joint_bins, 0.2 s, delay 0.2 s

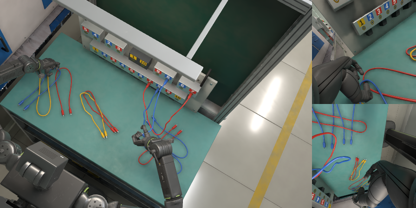R joints 89 76 -77 121 -62 61 8, 465 -180 267, 62 74 -24, -50 14 -86, 13, tips 14 21 90, 14 58 91, 5 36 63, -8 34 55, -18 33 50. L joints 96 73 -114 90 100 -32 7, 553 383 76, -1 -22 -97, -99 13 -2, 13, tips 14 -21 90, 14 -58 91, 5 -37 63, -8 -34 56, -18 -33 50. Torso joints 658. Base. Camera 18 -312 1710, 38 8 -92, 49 -86 13

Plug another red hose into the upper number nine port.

122 131 127 133 156 120 153 43 128 128 128 128 128 128 128 128 128 128 128 128 128 128 128 123 113 125 109 135 133 130 42 128 128 128 128 128 128 128 128 128 128 128 128 128 128 128 127 128 128 128
